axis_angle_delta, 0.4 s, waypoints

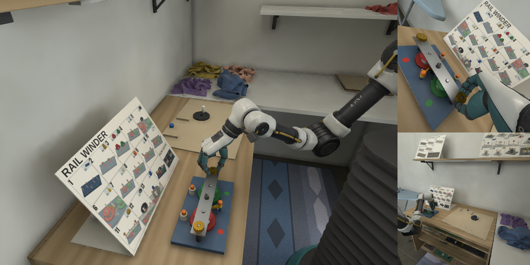R 557 -307 80, 0 1 -100, 99 -11 0, 21, tips 15 29 124, 24 66 125, 6 64 125, -10 41 57, -21 40 52. Base. Camera 828 284 642, -29 -79 -54, -94 34 0

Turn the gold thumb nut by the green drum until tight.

position: 0.1 0.1 0.0; rotation: -0.01 0.01 -1.00 49.8; gripper: 0.6; thumb: 0.3 2.1 -0.7; index: -0.2 -1.3 -0.3; middle: 0.0 -1.0 -0.3; ring: 0.0 0.2 -0.1; little: 0.0 0.1 -0.1
base: 0.0 0.0 0.0
